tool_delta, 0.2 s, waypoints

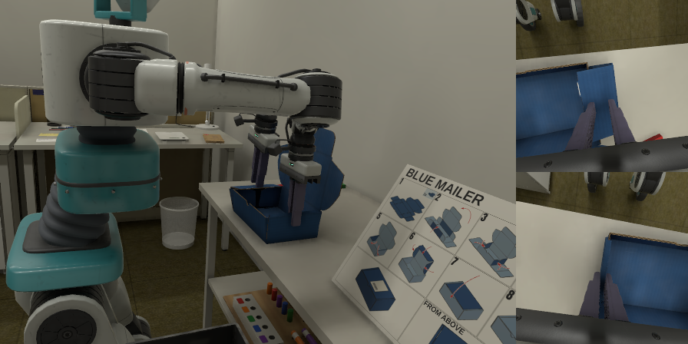R 126 388 964, 0 100 -1, -41 1 91, 8. L 26 356 1185, -5 99 13, -41 -15 90, 26. Base. Camera 447, 2 27 96, 100 -8 0

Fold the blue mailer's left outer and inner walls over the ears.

R499500501501500500497 L500509487497501500540 B500500500
